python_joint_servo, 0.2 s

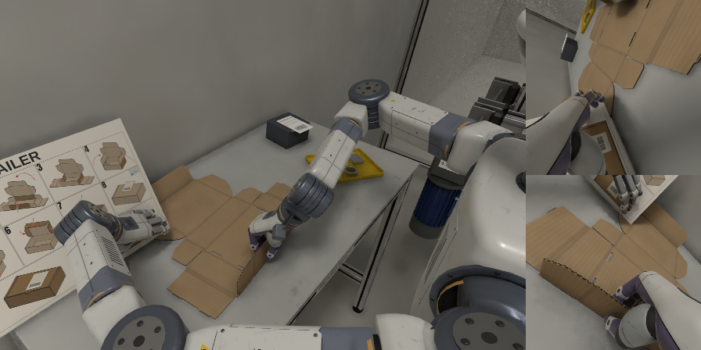R joints 87 28 -108 120 48 -78 100, 448 -41 22, -14 -1 -99, 99 4 -14, 0, tips 16 43 121, 23 55 125, 3 55 124, -12 55 122, -28 53 109. L joints 73 26 -78 51 113 -58 -99, 710 129 26, 40 -8 -91, 20 98 0, 96, tips 10 37 106, 21 -130 107, 4 -130 108, -23 -119 111, -33 -124 85. Torso joints 689. Base. Camera 171 491 675, 41 -71 -57, -84 -54 7
right.servo_j([1.523, 0.484, -1.888, 2.100, 0.840, -1.360, 1.740])
right.gripper.move(0.000)
right.move_thumb(0.016, 0.043, 0.121)
right.move_index(0.023, 0.055, 0.125)
right.move_middle(0.003, 0.055, 0.124)
right.move_ring(-0.012, 0.055, 0.122)
right.move_little(-0.028, 0.053, 0.109)
left.servo_j([1.270, 0.456, -1.364, 0.892, 1.971, -1.014, -1.722])
left.gripper.move(0.096)
left.move_thumb(0.010, 0.037, 0.106)
left.move_index(0.021, -0.130, 0.107)
left.move_middle(0.004, -0.130, 0.108)
left.move_ring(-0.023, -0.119, 0.111)
left.move_little(-0.033, -0.124, 0.085)
torso.move(0.689)
base.move(0.000, 0.000, 0.000)

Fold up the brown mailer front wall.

right.servo_j([1.518, 0.480, -1.889, 2.085, 0.841, -1.354, 1.736])
right.move_thumb(0.021, 0.075, 0.102)
right.move_index(0.019, 0.034, 0.115)
right.move_middle(0.004, 0.047, 0.120)
right.move_ring(-0.012, 0.051, 0.120)
right.move_little(-0.027, 0.051, 0.108)
left.servo_j([1.278, 0.478, -1.368, 0.930, 1.961, -1.014, -1.686])
left.move_thumb(0.014, 0.037, 0.106)
left.move_middle(0.004, -0.130, 0.109)
left.move_ring(-0.021, -0.122, 0.109)
left.move_little(-0.031, -0.125, 0.083)
